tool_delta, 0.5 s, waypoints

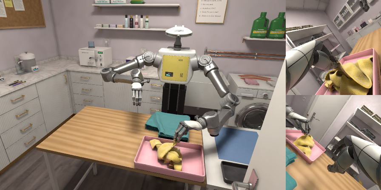R -20 508 1035, 0 91 -42, 1 -42 -91, 48, tips 13 18 134, 25 83 135, 7 83 135, -11 83 132. L 196 601 797, -60 77 -24, 71 64 28, 0, tips 17 -42 135, 25 -53 135, 7 -54 137, -11 -51 131. Base. Camera 730, 1 40 92, 100 -2 0

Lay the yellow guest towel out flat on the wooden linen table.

R500500500t500500500i500500500m500500500 L514358371486473463500t506457477i494522489m498515491r500500500 B500500500
